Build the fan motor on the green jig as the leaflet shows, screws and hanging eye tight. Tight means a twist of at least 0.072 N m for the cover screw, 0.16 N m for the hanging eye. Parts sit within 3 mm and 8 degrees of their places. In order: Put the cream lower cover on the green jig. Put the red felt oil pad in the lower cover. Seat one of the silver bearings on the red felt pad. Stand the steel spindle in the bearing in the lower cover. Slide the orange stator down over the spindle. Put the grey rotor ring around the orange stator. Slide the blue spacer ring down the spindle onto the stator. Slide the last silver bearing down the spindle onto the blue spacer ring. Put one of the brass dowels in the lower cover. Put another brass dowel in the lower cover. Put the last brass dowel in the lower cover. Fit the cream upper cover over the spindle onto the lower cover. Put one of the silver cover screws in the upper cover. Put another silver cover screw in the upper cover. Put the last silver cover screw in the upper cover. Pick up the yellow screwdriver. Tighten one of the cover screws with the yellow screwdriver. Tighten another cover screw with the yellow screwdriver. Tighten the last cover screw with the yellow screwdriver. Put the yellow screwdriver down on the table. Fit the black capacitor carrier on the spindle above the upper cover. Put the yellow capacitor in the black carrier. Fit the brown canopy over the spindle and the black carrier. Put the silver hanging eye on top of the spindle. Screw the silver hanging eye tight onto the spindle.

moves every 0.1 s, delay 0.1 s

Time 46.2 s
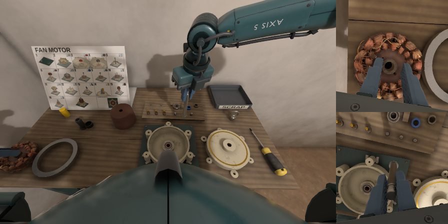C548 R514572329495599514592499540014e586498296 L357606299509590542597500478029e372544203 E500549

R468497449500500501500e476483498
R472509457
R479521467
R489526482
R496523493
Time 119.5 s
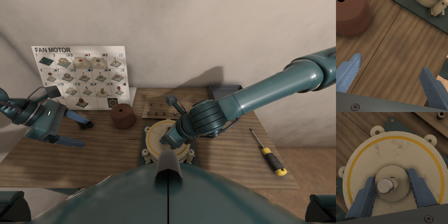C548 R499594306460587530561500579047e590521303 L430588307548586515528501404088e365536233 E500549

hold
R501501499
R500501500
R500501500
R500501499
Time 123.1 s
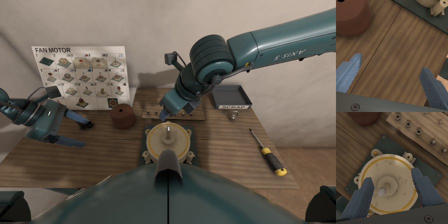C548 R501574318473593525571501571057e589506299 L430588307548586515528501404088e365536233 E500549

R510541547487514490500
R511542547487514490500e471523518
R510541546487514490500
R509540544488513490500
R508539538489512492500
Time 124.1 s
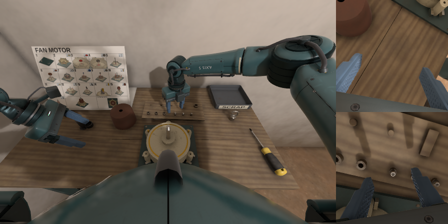C548 R507606350500600499590501543057e567528311 L430588307548586515528501404088e365536233 E500549

hold
R500506500501500500465
R500513501
R499516500
R500513500
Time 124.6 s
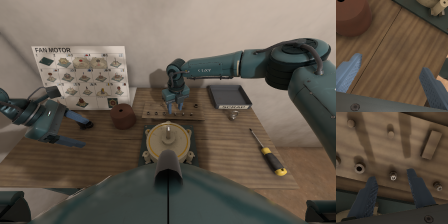C548 R507610350500600499590501543036e566530311 L430588307548586515528501404088e365536233 E500549

R500508500
hold
hold
hold
R500500500500500500478
hold
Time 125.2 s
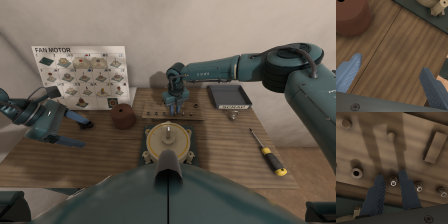C548 R507612350500600499590501544019e566532311 L430588307548586515528501404088e365536233 E500549

hold
hold
hold
hold
R499494500500499500500
R499485499
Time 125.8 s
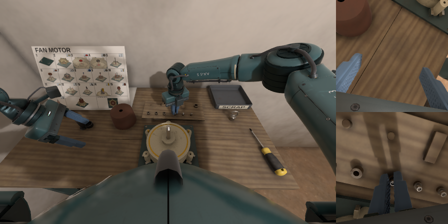C548 R507612350500600499590500544008e566532311 L430588307548586515528501404088e365536233 E500549

R495474492500494500500
R490466479500485500500
R483466467500476500500
R477475457500469500500
R474483451500465500500e493483498
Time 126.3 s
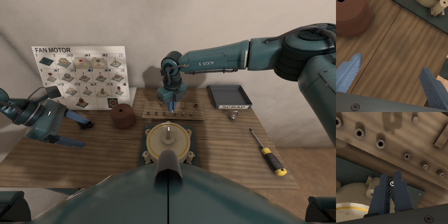C548 R500597337500600500571500570008e567522310 L430588307548586515528501404088e365536233 E500549

R474486450499463500500
R474487450499463500500
R474488450499464500500
R474489450500464500500
R474489450500464500500
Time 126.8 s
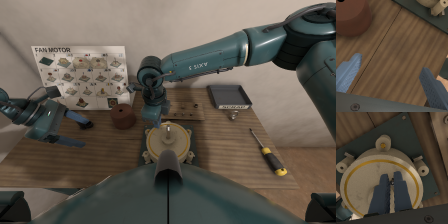C548 R488591313501600500518500598008e562517309 L430588307548586515528501404088e365536233 E500549

R476496454499467501500
R480509462499473500500
R486519473499481500500
R493523486500490500500
R498518495
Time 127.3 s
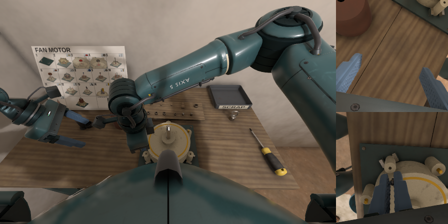C548 R479595293501600500469500595008e548519310 L430588307548586515528501404088e365536233 E500549

R500509499500499501500
hold
R500500501
hold
R500503501
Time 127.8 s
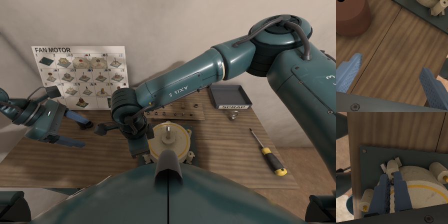C548 R478598293500600500468500595008e548520310 L430588307548586515528501404088e365536233 E500549

R501509500500500499500
R501513500
R500512500
R500510500
R500508500
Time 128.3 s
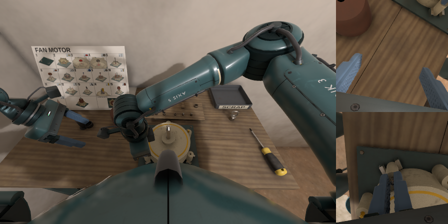C548 R479602293501600500468500595008e547523310 L430588307548586515528501404088e365536233 E500549

R500506500
hold
hold
R500502501500500500510
R500502501500500500506
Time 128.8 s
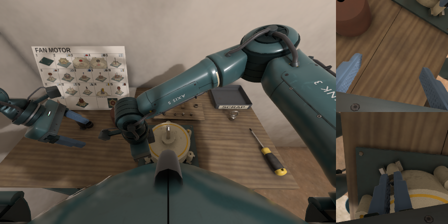C548 R479604293501600500468500595008e547524310 L430588307548586515528501404088e365536233 E500549

hold
hold
R500498500
R501490500
R502480503500502500500
R508473512500509500500
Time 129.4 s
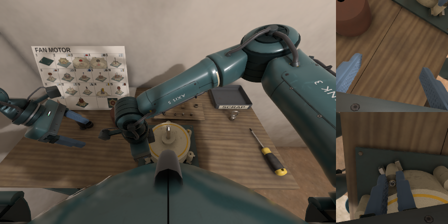C548 R479602293501600500469500595014e548522310 L430588307548586515528501404088e365536233 E500549

R516472523500517500500e522480498
R525481536500525500500
R531492545500532500500
R534501549500535500500
R534505549500535500500
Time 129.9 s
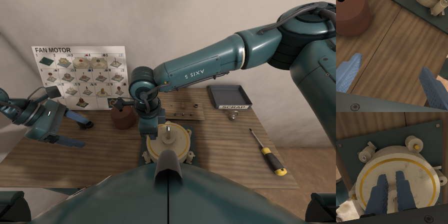C548 R490592310500600500510500600014e564517309 L430588307548586515528501404088e365536233 E500549

R534508549500535499500
R534510549500536499500
R534512549500536500500
R534514548501534500500
R531515544501531499500
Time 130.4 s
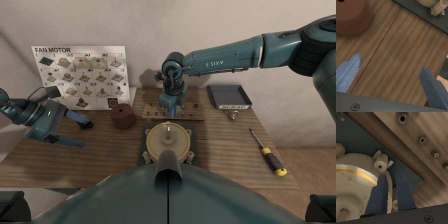C548 R506596334500600499564501577014e573520308 L430588307548586515528501404088e365536233 E500549

R525516536500526499500
R515518523500517500500
R507519511501508500500
R502512503
hold
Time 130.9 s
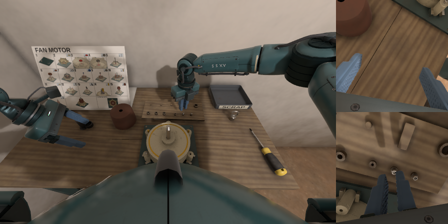C548 R517606350500600499589501546014e575527309 L430588307548586515528501404088e365536233 E500549

R500500500
R500500500500500500500
R500501500500500500508
R500506500
R500512499
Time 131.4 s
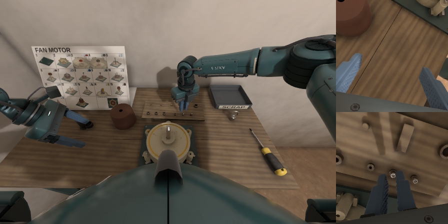C548 R517607350500600499589500546022e575528309 L430588307548586515528501404088e365536233 E500549

R500515499e497505501
R500513499e497504501
R500508500
hold
hold
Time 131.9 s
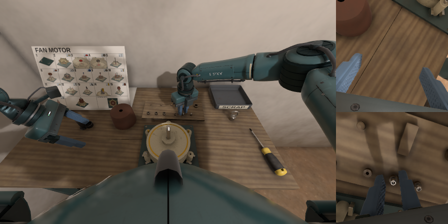C548 R517612350500600499589500546022e574530309 L430588307548586515528501404088e365536233 E500549

hold
R500500500500500500478
hold
hold
hold
hold
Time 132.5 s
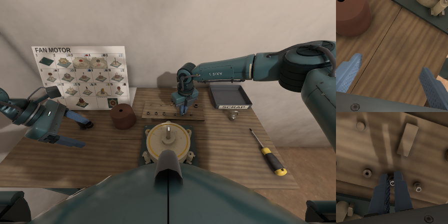C548 R517612350500600499589500546008e574530309 L430588307548586515528501404088e365536233 E500549

hold
R499494500
R499485499
R493473493501503500500
R485464483500507500500
R476462473500511500500
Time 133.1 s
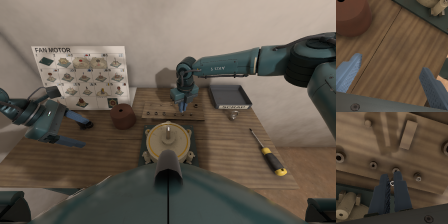C548 R515604348500600500590500543008e575527309 L430588307548586515528501404088e365536233 E500549

R469466465500514500500
R468477464500515500500
R473491470500512500500
R481505479499508500500e487495501
R491516489499505500500
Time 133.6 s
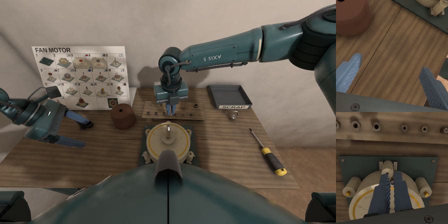C548 R500593330500600500598500521008e569516308 L430588307548586515528501404088e365536233 E500549

R497517496
hold
hold
hold
hold
R500506501
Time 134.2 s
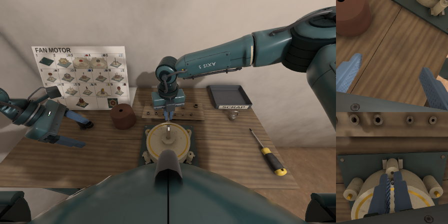C548 R500598329500600500598500519008e567517309 L430588307548586515528501404088e365536233 E500549

R499512501
R499513500
R499510499
R500508500
R500507500
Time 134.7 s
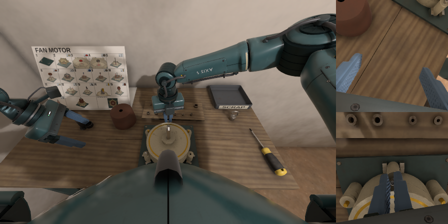C548 R499603330500600500598500519008e566520310 L430588307548586515528501404088e365536233 E500549

hold
R499502500
hold
hold
R499502500500500501510
R499502500500500501506
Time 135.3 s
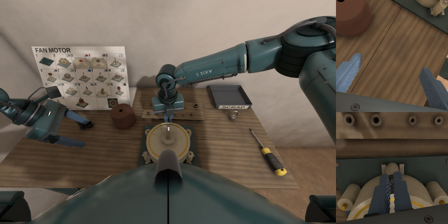C548 R499604330500600500598500519012e566521310 L430588307548586515528501404088e365536233 E500549

R500501500500500500500
hold
R501494500
R502484501
R508478506502498501500
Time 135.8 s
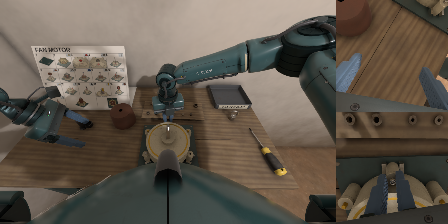C548 R500601330500600500598500519014e567520309 L430588307548586515528501404088e365536233 E500549

R519477513505496502500
R533486521508493502500
R545501528510491503500
R549513530511490503500
R547517529511490503500
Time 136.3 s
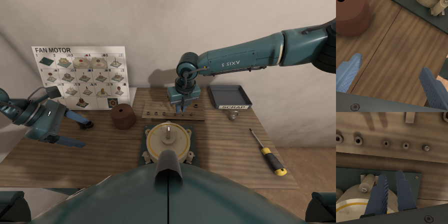C548 R517597341494599514595501532014e585517304 L430588307548586515528501404088e365536233 E500549

R537518522509492503500
R521520512505496501500e514509495
R508516505e502505500
R501509501501499500500
hold
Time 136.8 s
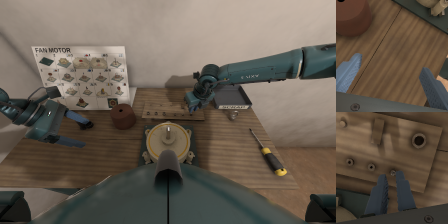C548 R528605348491597522592500539014e593521302 L430588307548586515528501404088e365536233 E500549

R500500500500500500500
hold
hold
hold
R500506500500500500508
R500512500
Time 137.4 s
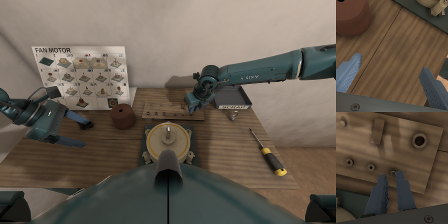C548 R528606348490597522592500539014e593522302 L430588307548586515528501404088e365536233 E500549

R500515500
R501514500501500500500
R501509499
hold
hold
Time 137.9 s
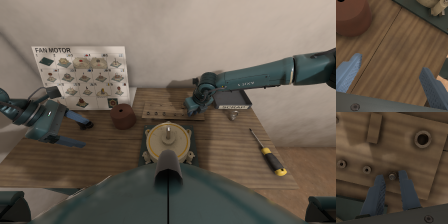C548 R528612348490597523592500539022e592525303 L430588307548586515528501404088e365536233 E500549

hold
R500500500500500500478
hold
hold
hold
hold
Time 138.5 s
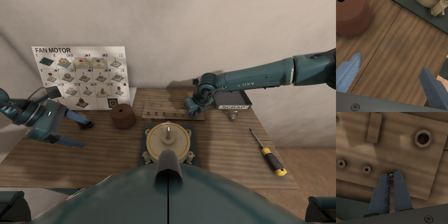C548 R528612348490597523592500539008e592525303 L430588307548586515528501404088e365536233 E500549

hold
R500495500
R500486499
R498475492500498500500
R496467480500495500500
R494468466500492500500e512477488
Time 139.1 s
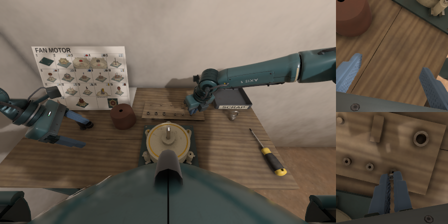C548 R527605345490597523591500541007e595520300 L430588307548586515528501404088e365536233 E500549

R493475453499490500500e513479487
R492482446499488500500e512485488
R491484443500487500500e510488489
R491485443500486500500e507488491
R491485444499486500500e504488493
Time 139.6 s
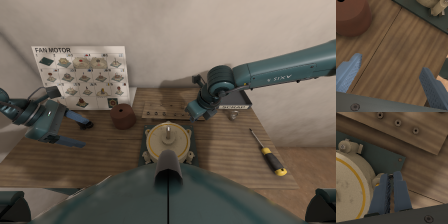C548 R524593322486597521582500557007e600512295 L430588307548586515528501404088e365536233 E500549

R491488448499488500500e500490496
R491494457499490500500e496494500
R493503467499492500500e494499504
R497512477499494501500e494504505
R499518485e495510507
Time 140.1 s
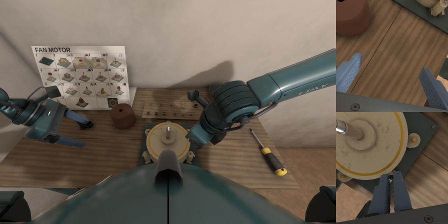C548 R520590296482597517568500573007e599509294 L430588307548586515528501404088e365536233 E500549

R500520492500499500500
R500516496
R500508499
hold
hold
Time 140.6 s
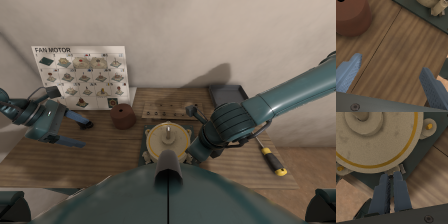C548 R520597293482597516567500574007e597513297 L430588307548586515528501404088e365536233 E500549

R500506501
R501512501
R501513500
R501510500
R500508500
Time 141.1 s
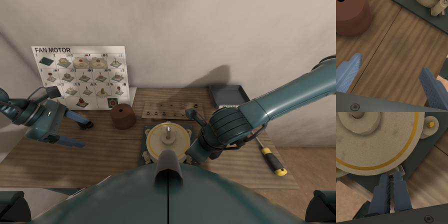C548 R520602293481597516567500574007e597517298 L430588307548586515528501404088e365536233 E500549

R500507500
hold
hold
R500502500500500500510
R500502500500500500507
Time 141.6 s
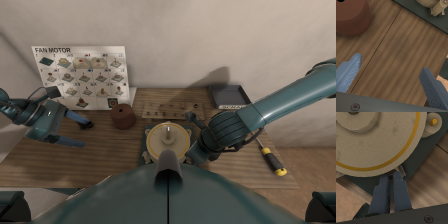C548 R520603293481597517567500574007e597518299 L430588307548586515528501404088e365536233 E500549

hold
hold
R500498501
R500490501
R501482502e503484493
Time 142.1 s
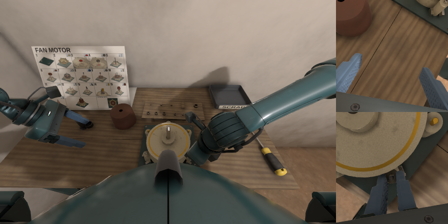C548 R520603293481597517567500574014e597517298 L430588307548586515528501404088e365536233 E500549

R502479506500501500500
R505480511499503499500
R517483514498506499500
R532488513497509499500
R549496510496513498500e541504463
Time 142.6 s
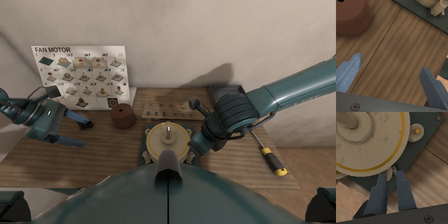C548 R526593298483597516571501570014e607511289 L430588307548586515528501404088e365536233 E500549

R560504506495515497500e548516454
R565507500494516497500e550530444
R567508495494517497500e546537436
R568507492494518496500e535536434
R567507492494518496500e525532435
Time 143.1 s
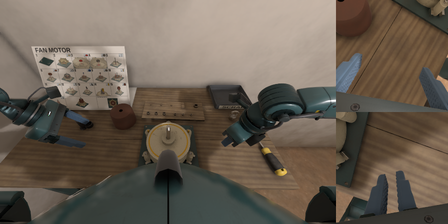C548 R553595299490599511587503550014e627522266 L430588307548586515528501404088e365536233 E500549

R567507496494518496500
R566508501494518496500
R562509504494517496500
R553512504495514496500
R535516502497509497500
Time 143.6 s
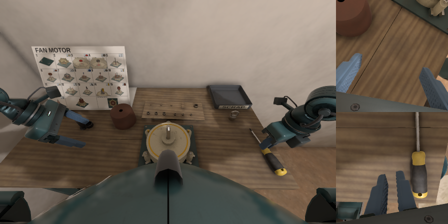C548 R587599299497600502598503520014e635535238 L430588307548586515528501404088e365536233 E500549

R518519501498504498500
R506513501
R501505501
hold
hold
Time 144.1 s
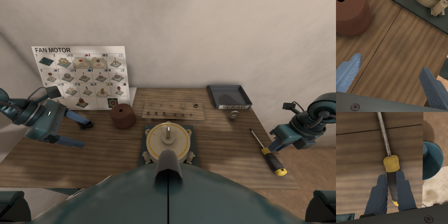C548 R597605299499600499599501511014e635536236 L430588307548586515528501404088e365536233 E500549

R500500500501500500522
hold
hold
hold
hold
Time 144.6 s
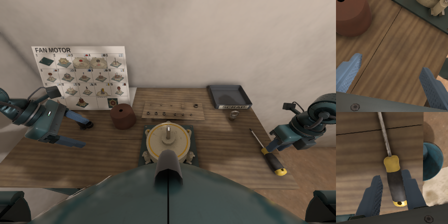C548 R597605299499600500599501511035e635536236 L430588307548586515528501404088e365536233 E500549

hold
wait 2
R500506502
R501512502
R501519502500499499500
R501523502
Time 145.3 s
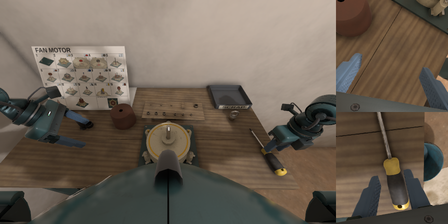C548 R597608300499600500599501511036e635535237 L430588307548586515528501404088e365536233 E500549

R500521502
R500515500
R500508499
hold
hold
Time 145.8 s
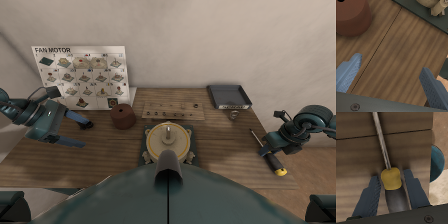C548 R597617301500600500599500512036e634535241 L430588307548586515528501404088e365536233 E500549

R500500500
R500500500501500500464 L500500500500500500468
hold
R500500500500500500500
hold
hold
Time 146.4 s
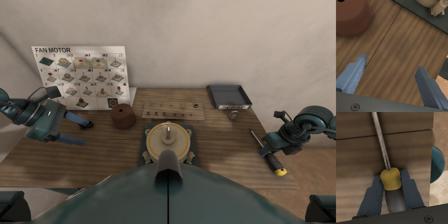C548 R597617301500600500599500512027e634535241 L430588307548586515528501404065e365536233 E500549

hold
R500498500
R500490501
R498479501
R491466503498504500500
